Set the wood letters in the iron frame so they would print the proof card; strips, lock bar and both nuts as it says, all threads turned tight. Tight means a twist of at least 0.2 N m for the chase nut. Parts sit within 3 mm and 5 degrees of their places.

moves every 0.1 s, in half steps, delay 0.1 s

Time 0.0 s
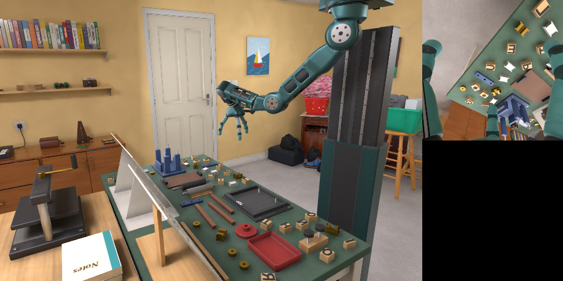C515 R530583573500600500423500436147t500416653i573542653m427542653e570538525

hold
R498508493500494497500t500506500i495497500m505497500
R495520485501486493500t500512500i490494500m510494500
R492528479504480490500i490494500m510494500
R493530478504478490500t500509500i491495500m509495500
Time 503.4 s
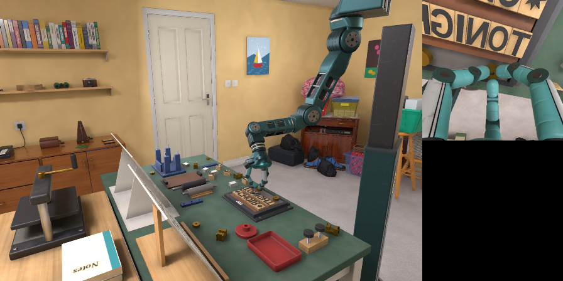C515 R550626505499600500474500597013t500485648i513507649m486508648e609554535

Rt500498501i496498498m503498499
Rt500501500i495497498m505497499
Rt500503499i494497497m506497498
Rt500503499i493496497m507496498
Rt500504498i492495496m508496497
Ri491495495m509495496
R500512497499512499500t500504498i490494494m510494495
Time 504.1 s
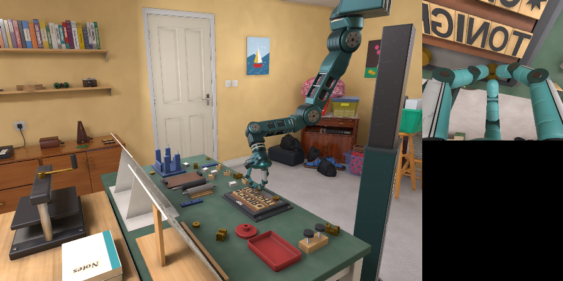C515 R550626505499600500474500597013t500485648i513507649m486508648e609554535

R500512497499526499500i489494494
R500510497500534500500t500504498i488493493m512493494
R501512496500536500500t500505498i488493493
R501512496500538500500i487492493m514492493
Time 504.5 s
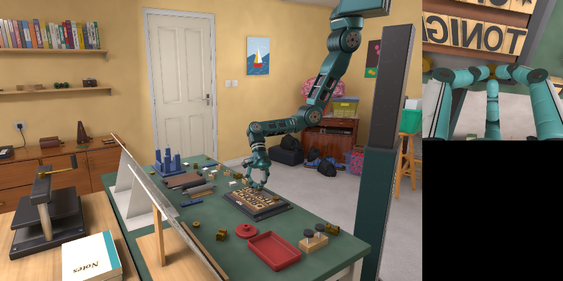C515 R550626505500600500488500599012t500486648i512507648m486508648e611555536

R501512496500538500500t500506497i486492492m515492492
R501512496500538500500t500507496i485491490m516491491
R502512494499536499500t500508496i484491490
R502512494499526499500t500509495i484491489m517490489
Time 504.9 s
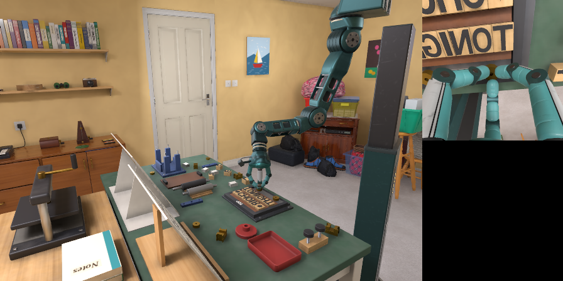C515 R550626505499600500517500599012t500486648i511507648m486508648e617558537

Rt500510495i483490489m518489489
Ri482490488m519489488
Rt500511494i481489487m520488487
Rt500512494m521488487
Rt500508496i485492491m516491491
Rt500498501i498499499m505497499
Rt500490504i509505503m494504503
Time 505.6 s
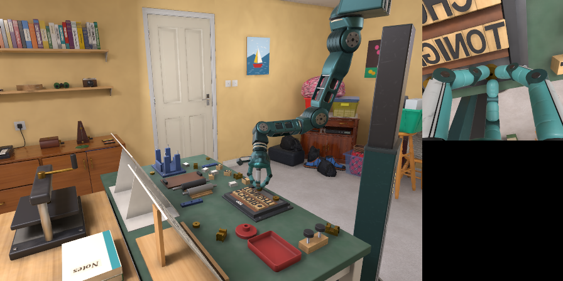C515 R550626505499600500524501597012t500486648i511506648m486508649e618558537

Rt500488505i512507504m491505504
Rt500486505i513508504m490506504
Rt500494502i511506504m492505503
R499500499t500493503i503502502m498501501
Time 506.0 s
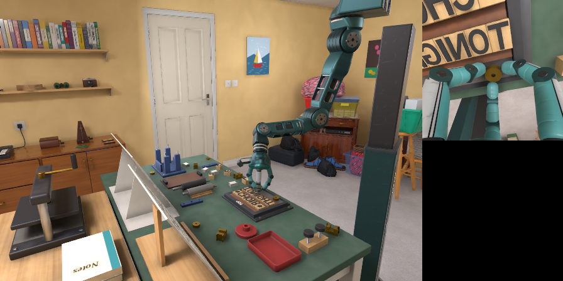C515 R550627504500600500524500597031t500479651i522513652m478513652e618558537

R500496500t500491503i499500500
R499496499t500491503
Rt500492502i498499499
Rt500492502
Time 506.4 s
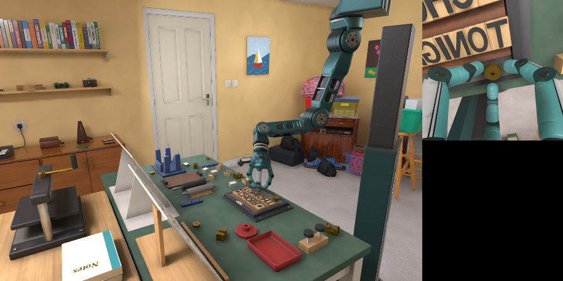C515 R551626505500600499524500597035t500476652i523514653m477513653e618558537

hold
R496500496500500500500t500496502i498499500m502499500
R496500496500478500500t500500501i497498499m504498498
R496500496500452500500t500506498i490494496m510494496
R497500497500436500500t500513495i483490492m517490492
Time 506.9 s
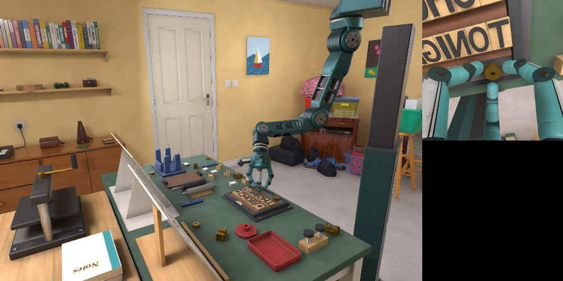C515 R551626505500600500513500599031t500476653i521512652m479512652e615557536

R497500500500434500500t500514494m516491492
R500502500500454500500t500496502i505503503m495503503
R500508500500480500500t500494503i504503503m497502502
R499512499t500496502i499499500m502499500
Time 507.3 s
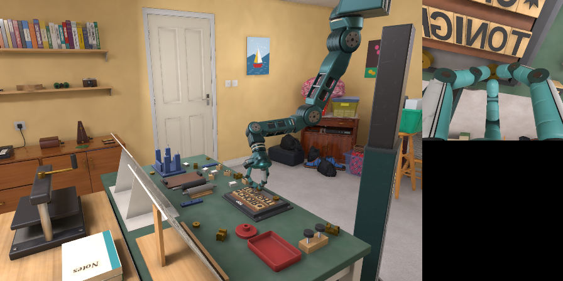C515 R550626505500600500477500597012t500487648i513508649m486508649e609554535

Ri496498499
Rt500504499i494497498m506497498
Rt500504499i494497498m507496497
Ri494496497m509495496
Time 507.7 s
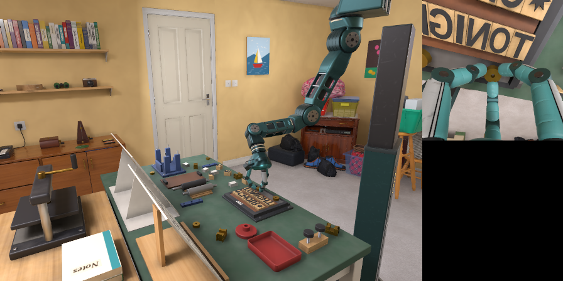C515 R550627505500600500474500597021t500481651i516509651m483510651e608554535

Rt500505498i492496497
R499502499500502500500t500506498i491495496m510494496
R499502499500512500500t500507497i490494495m511494495
R500502500500526500500i489494495m512493494
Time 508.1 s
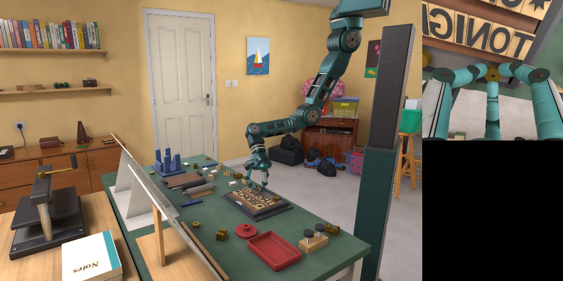C515 R550627505500600500476500597020t500482651i516509651m483510651e609554535

R500500500500534500500t500508496i488493494m513492493
R499500499500536500500t500509496i487493493m514492493
R499502499500536500500i485492492m514492492
R499502501499536501500t500510495i484491491m515491491
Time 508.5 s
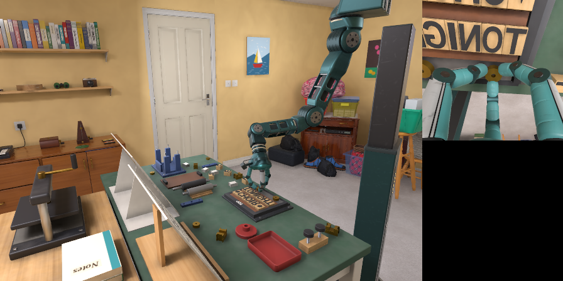C515 R550627504500600500499500600019t500483651i516509651m484509651e613556536

R500500500499536501500t500511495i484491491m517490490
R503500500500534500500t500511494i484491491m519489489
R503500500500524500500t500512494i483491490m520489488
Rt500513493i482491489m521488487
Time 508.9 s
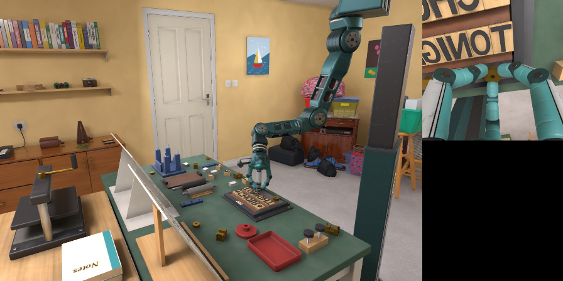C515 R550627505500600500523500597018t500483650i515509651m483510651e618558537

Ri481490488m522488486
Rt500514493i480490488m523487486
Rt500512494i482491490m520488488
Rt500505498i492496497m509495496
Rt500499500i501500500m499500500
Rt500499500
Rt500498500i501501500m499501500
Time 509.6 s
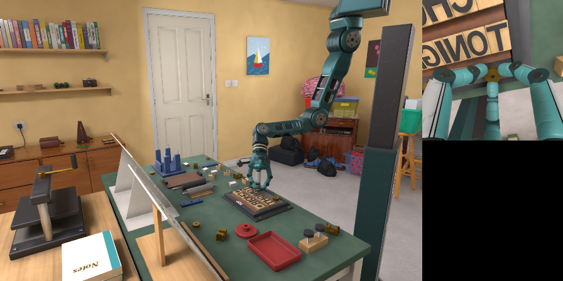C515 R550627505500600499525501597021t500482651i516510651m483510652e618558537

Rt500498500i501501500m498501500
Rt500497500i501501499m498501500
Rt500497500
Rt500497500
hold
Rt500497501
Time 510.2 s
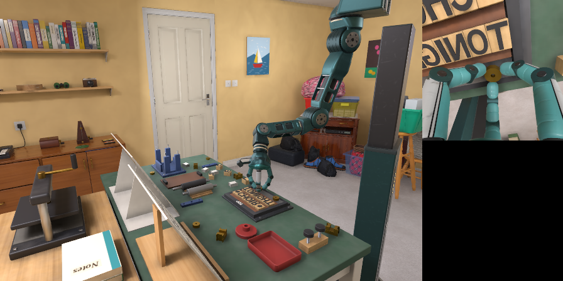C515 R550627505500600499525501597026t500480650i519511651m480511651e618558537

R499498499
R499494499
R499494499
hold
Rt500499501i501501501m499500500
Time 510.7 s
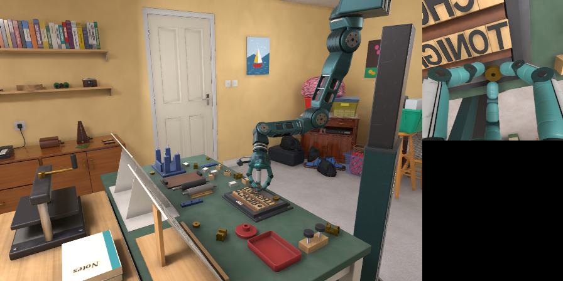C515 R550626504500600499525501597028t500477651i519511650m480511651e618558537

hold
R500498500
R500484500
R500464500t500498500i502501500m498501500
R499452492t500492501i507504501m493504501
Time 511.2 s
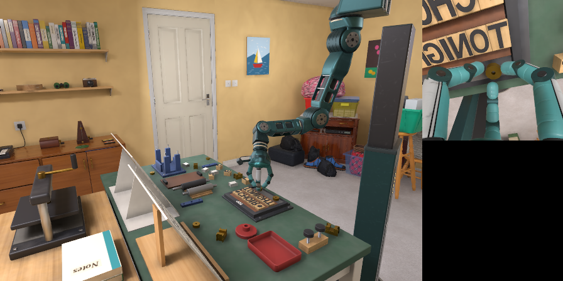C515 R550622504500600499525501597030t500476652i520512651m479512652e619558537

R497450479497502500500t500486501i513507501m488507501
R492442458493504502500
R488434441492506501500t500492500
R490438443494506500500m497502500
